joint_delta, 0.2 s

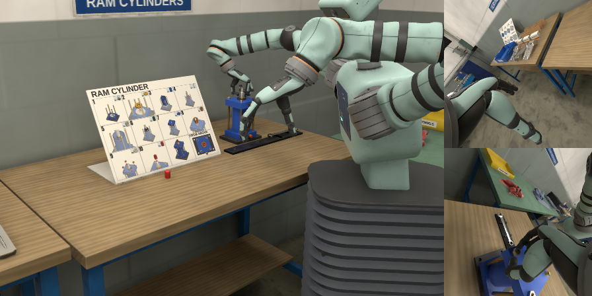R joints 105 85 -112 67 -118 147 -51, 422 -518 157, 0 0 -100, -98 21 0, 10, tips 14 22 90, 15 54 92, 5 36 55. L joints 74 147 -50 131 129 -70 57, 329 436 308, 0 0 -100, -94 -35 0, 81, tips 13 10 103, 18 -89 104, 3 -90 105. Torso joints 202. Base. Camera 346 1295 576, 8 -94 -33, -100 -9 1

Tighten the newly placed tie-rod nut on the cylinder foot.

R548507460583436461393502t500500500i499502500m500500505 L501501500500500500500500 B500500500
